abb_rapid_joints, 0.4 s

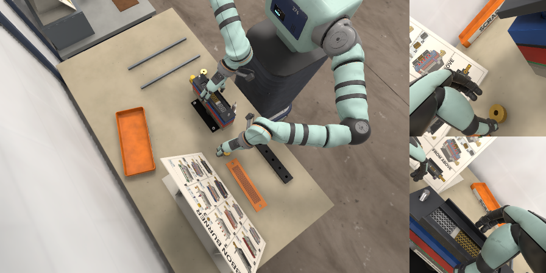R joints 123 19 -99 86 -124 77 -106, 513 116 147, 0 0 -100, 100 6 0, 66, tips 12 0 104, 18 78 105, 3 78 105. L joints 56 75 -50 102 81 -63 51, 563 308 52, -1 0 -100, -98 20 1, 44, tips 13 -11 105, 17 -68 105, 3 -68 105. Torso joints 222. Base. Camera 782 453 940, -18 -26 -95, -85 52 2
T_ROB_R: MoveAbsJ [123.4,19.3,-99.4,85.5,-124.2,77.4,-106.4], vmax, fine, tool0;
T_ROB_R: g_MoveTo 65.9;
T_ROB_R: Set_thumb [12.4,-0.1,104.2];
T_ROB_R: Set_index [17.8,78.4,105.4];
T_ROB_R: Set_middle [3.3,78.4,105.2];
T_ROB_L: MoveAbsJ [55.8,74.6,-50.1,102.2,80.9,-63.3,51.0], vmax, fine, tool0;
T_ROB_L: g_MoveTo 44.2;
T_ROB_L: Set_thumb [13.0,-10.8,104.7];
T_ROB_L: Set_index [17.4,-67.9,105.2];
T_ROB_L: Set_middle [3.2,-67.5,105.3];
Set_torso [222.3];
Set_base [0.0,0.0,0.0];

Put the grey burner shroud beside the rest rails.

T_ROB_R: MoveAbsJ [123.4,19.4,-99.5,85.6,-124.3,77.3,-106.3], vmax, fine, tool0;
T_ROB_R: g_MoveTo 42.6;
T_ROB_R: Set_thumb [12.4,13.6,104.2];
T_ROB_R: Set_index [17.8,65.8,105.4];
T_ROB_R: Set_middle [3.3,65.9,105.2];
T_ROB_L: Set_thumb [13.0,-11.0,104.7];
T_ROB_L: Set_index [17.3,-67.8,105.3];
T_ROB_L: Set_middle [3.3,-67.6,105.3];
Set_base [-0.1,0.0,0.0];
